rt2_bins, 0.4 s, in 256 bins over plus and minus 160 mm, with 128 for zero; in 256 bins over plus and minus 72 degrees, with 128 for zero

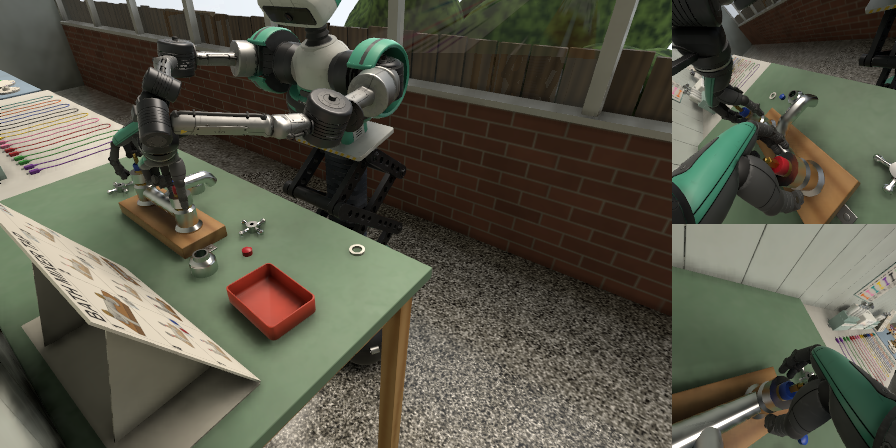R 616 -91 961, -1 -1 -100, 67 -75 0, 59, tips 15 10 125, 24 83 126, 6 84 126, -10 40 66, -22 39 59. L 617 87 959, 0 0 -100, 31 95 0, 59, tips 15 -10 124, 24 -84 125, 7 -84 125, -10 -40 66, -21 -39 60. Base. Camera 943 839 1380, -61 -56 -56, -66 75 -4

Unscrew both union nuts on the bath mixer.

0 128 128 127 128 128 128 104 128 130 128 128 126 128 128 126 128 128 128 128 128 128 128 128 128 127 128 128 128 104 128 125 128 128 130 128 128 131 128 128 128 128 128 128 128 128 128 128
